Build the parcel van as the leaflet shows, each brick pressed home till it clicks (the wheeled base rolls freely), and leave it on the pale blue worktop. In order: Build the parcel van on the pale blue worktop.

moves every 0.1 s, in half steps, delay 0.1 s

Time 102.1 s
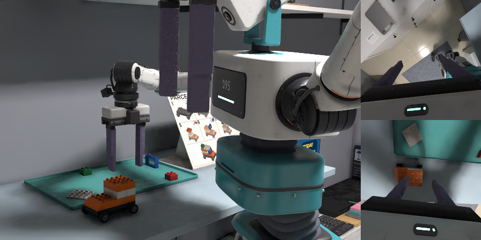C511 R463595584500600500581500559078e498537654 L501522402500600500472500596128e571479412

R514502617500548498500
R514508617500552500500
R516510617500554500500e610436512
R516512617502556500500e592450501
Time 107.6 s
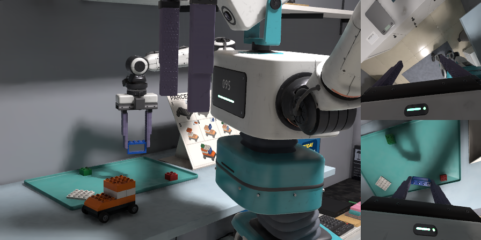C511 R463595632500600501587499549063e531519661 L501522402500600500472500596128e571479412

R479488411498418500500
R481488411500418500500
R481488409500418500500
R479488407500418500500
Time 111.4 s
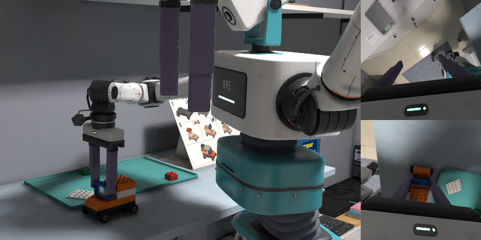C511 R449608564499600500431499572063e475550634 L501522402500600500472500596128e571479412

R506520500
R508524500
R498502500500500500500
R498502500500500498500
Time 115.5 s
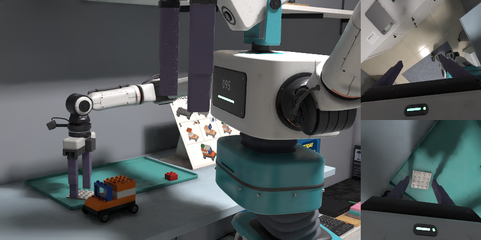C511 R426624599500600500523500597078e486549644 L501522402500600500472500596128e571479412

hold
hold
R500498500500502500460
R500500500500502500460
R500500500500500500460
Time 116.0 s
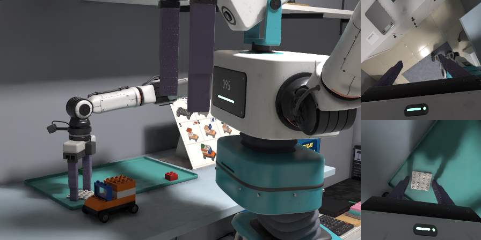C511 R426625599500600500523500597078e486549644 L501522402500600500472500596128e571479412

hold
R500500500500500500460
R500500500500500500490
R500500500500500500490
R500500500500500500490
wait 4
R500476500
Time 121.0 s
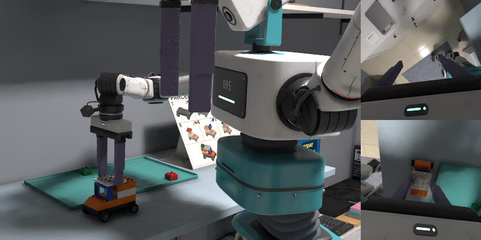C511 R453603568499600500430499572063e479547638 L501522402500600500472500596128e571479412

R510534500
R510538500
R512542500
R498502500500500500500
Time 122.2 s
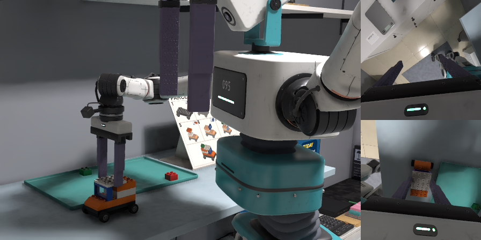C511 R453604568499600500431499572064e479548638 L501522402500600500472500596128e571479412

hold
R500494500500500498471
R500472502
R496450512500502500500
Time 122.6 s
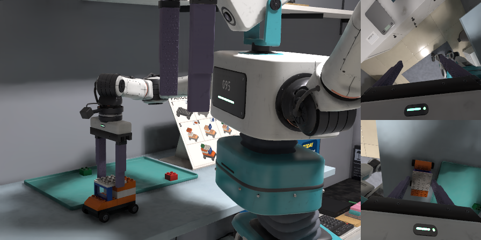C511 R453603568500600500430500572073e478547638 L501522402500600500472500596128e571479412

R480450547500516500500
R467464585500534500500
R460482605500548500500
R458496612500558500500
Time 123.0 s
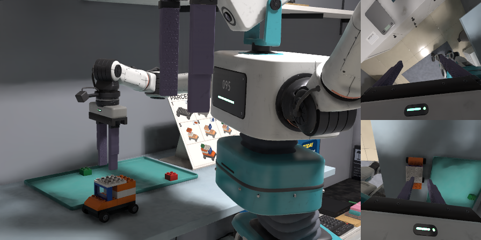C511 R448593581500600500444500583046e486542646 L501522402500600500472500596128e571479412

R456506614502566500500
R456512614502570500500
R456516614502572502500
R458518614502574502500
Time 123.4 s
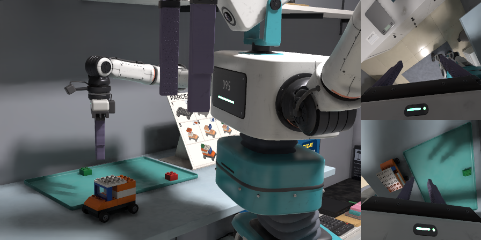C511 R438595606501600500491500600046e497538653 L501522402500600500472500596128e571479412

R458520612502574500500
R456520612500572500500
R454520612502568502500
R456522612502564502500
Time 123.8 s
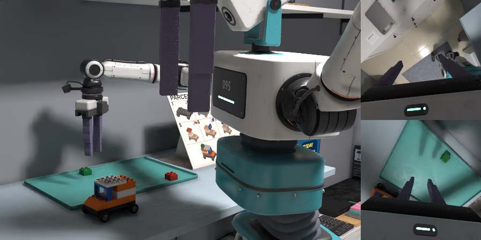C511 R428599630501600499545500589046e499537654 L501522402500600500472500596128e571479412

R458526606502556502500
R460534599502544502500e474508487
R472544565502528500500
R485546531502512502500
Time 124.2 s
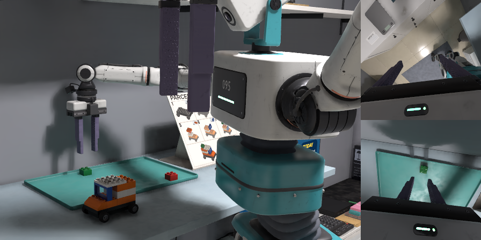C511 R420605653501600499576500565046e494540651 L501522402500600500472500596128e571479412

R494532510
R498512502502500500500
R498502498502500500500
hold
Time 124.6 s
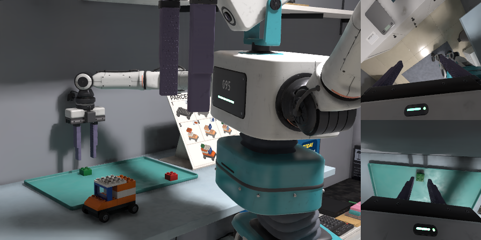C511 R419611655500600500578500563046e493541651 L501522402500600500472500596128e571479412

hold
hold
R500524496
R498548496
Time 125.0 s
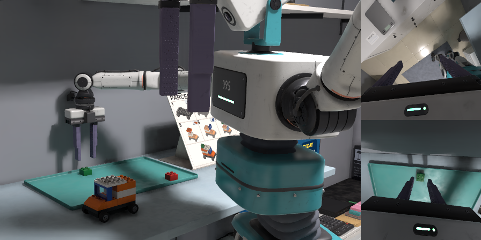C511 R419611655500600500578500563046e494541651 L501522402500600500472500596128e571479412

R498558496
R500550498
R500530500
hold
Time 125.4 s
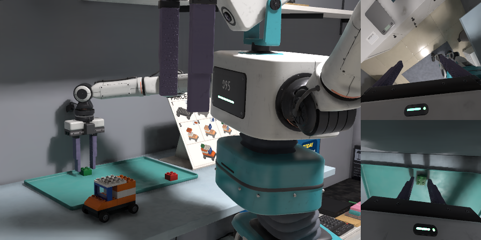C511 R419623654500600500578499563046e492544650 L501522402500600500472500596128e571479412

R500500500
R500500500500500500460
R500500500500500500460
R500500500500500500460
hold
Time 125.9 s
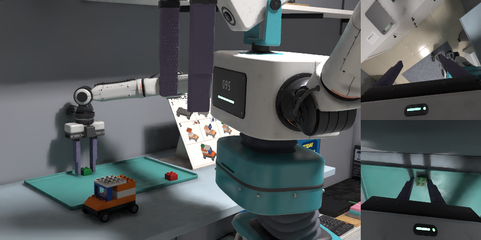C511 R418623654500600500578500563046e492544650 L501522402500600500472500596128e571479412

hold
R500500500500500500490
R500500500500500500490
R500500500500500500490
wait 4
R500470500
R500440496500498500500
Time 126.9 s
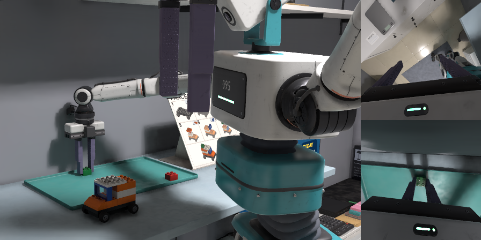C511 R419623654500600500578499563030e493543650 L501522402500600500472500596128e571479412

R509414482500488500500
R521406463500476500500
R539426433498462500500
R554454408498448498500
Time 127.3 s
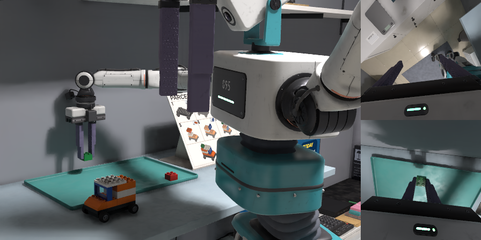C511 R421604649499600501569500572030e498538654 L501522402500600500472500596128e571479412

R560470394500436498500
R560472390498430498500
R560472390498426496500
R560472390498422496500
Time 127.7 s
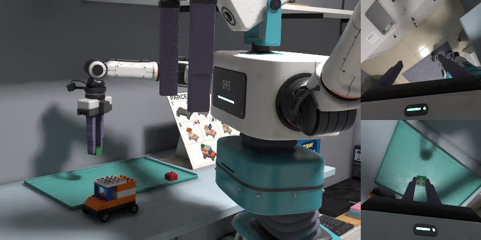C511 R434597626499600501527499596030e504535656 L501522402500600500472500596128e571479412

R560474388498420498500
R560478388498422498500
R562486388498426498500
R562496388498430496500e455516478
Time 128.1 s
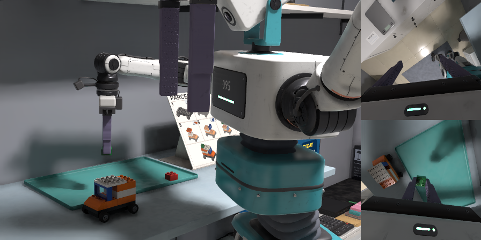C511 R448591603499600501470499595030e500536654 L501522402500600500472500596128e571479412

R560500388498440498500e443518468
R556506394498450498500e439522464
R541524425498466498500
R523536461498482498500
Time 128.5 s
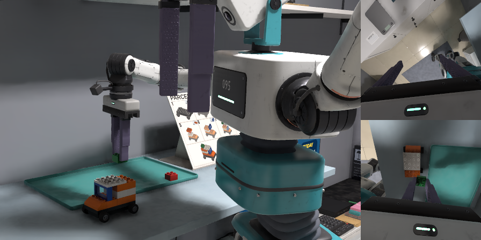C511 R460592580499600500433499575030e488541647 L501522402500600500472500596128e571479412

R509528484
R502510494
hold
hold
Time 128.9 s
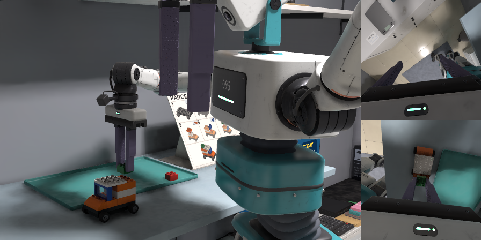C511 R462597577500600500430500572030e488542647 L501522402500600500472500596128e571479412

hold
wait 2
R500510502
R500518502
R498518500
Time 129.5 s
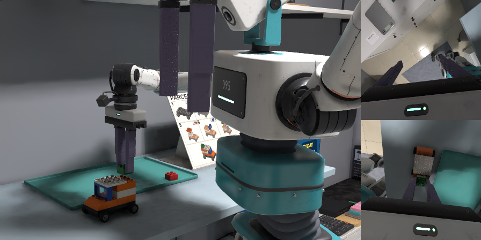C511 R462599577500600500430500572030e488542647 L501522402500600500472500596128e571479412

R498514500
hold
R500502500
hold
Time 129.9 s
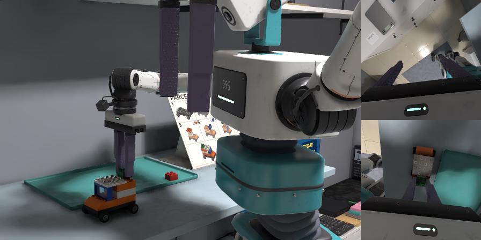C511 R462600577500600500430500572030e488543647 L501522402500600500472500596128e571479412

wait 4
R500500498502500500500
R498500498502502500500
R498500498
hold
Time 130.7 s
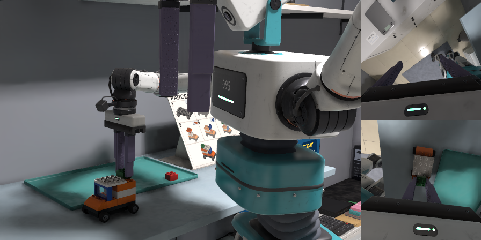C511 R462600577500600501431500572030e487543646 L501522402500600500472500596128e571479412

R500502500
R502506500
R502510500
R504512500
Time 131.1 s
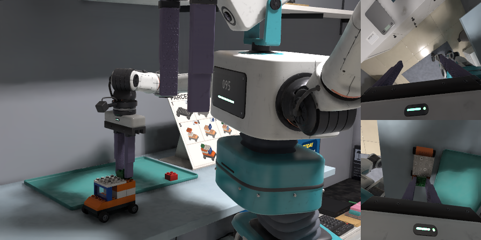C511 R462601577500600501431499572030e488543646 L501522402500600500472500596128e571479412

R506516500
R506520500
R506520500
R508524500
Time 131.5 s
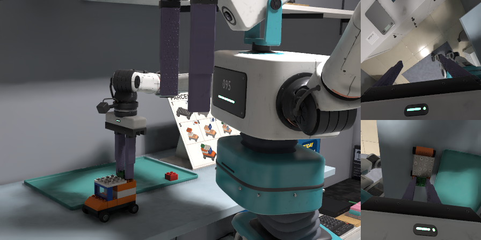C511 R462602577499600501431499572030e488543647 L501522402500600500473500596128e571479412

R498500500500500500500
R498500500500500498500
hold
hold
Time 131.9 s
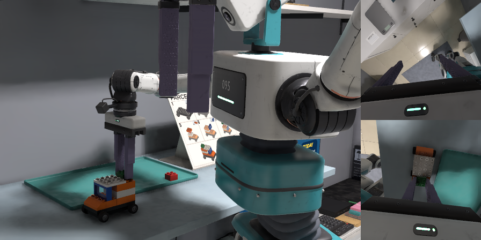C511 R462602577499600500431499572030e488544647 L501522402500600500472500596128e571479412

hold
hold
R500500498500500498512
hold
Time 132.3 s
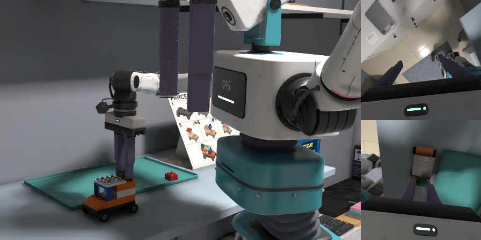C511 R462602577500600501431500572030e488544646 L501522402500600500472500596128e571479412

hold
hold
R500498500
R500482500
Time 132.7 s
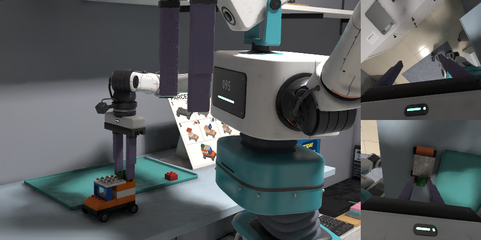C511 R462602577500600501431500572042e488544646 L501522402500600500472500596128e571479412

R500462500500500500540
R500438500500500500540
R500420500500500500537
R500414500
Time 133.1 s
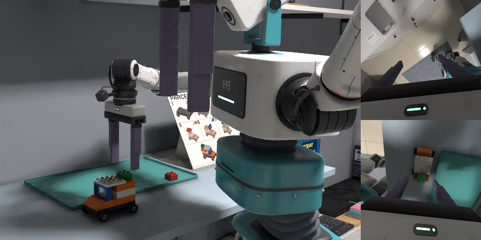C511 R462589577500600500431500572101e486541645 L501522402500600500472500596128e571479412

R500416500e479472485
R500430500e484468491
R500452500e490468494
R500476500
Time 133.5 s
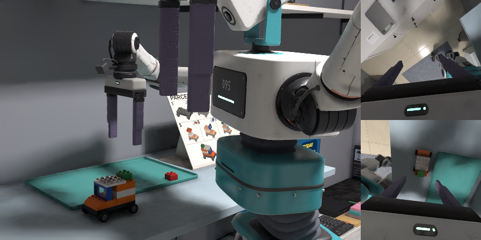C511 R462574577500600500431500572100e482535643 L501522402500600500473500596128e571479412

hold
R500500500
hold
hold
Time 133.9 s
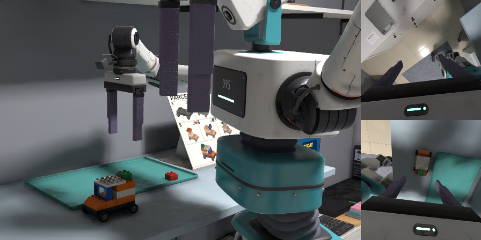C511 R462573577500600501431500572100e482534643 L501522402500600500472500596128e571479412

hold
hold
hold
hold
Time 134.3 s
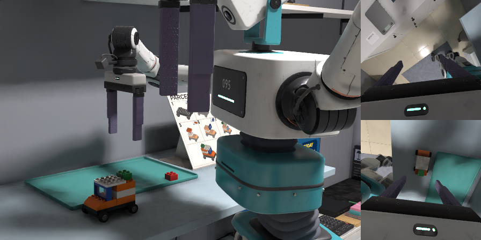C511 R462573577500600500431500572100e482534643 L501522402500600500472500596128e571479412

done
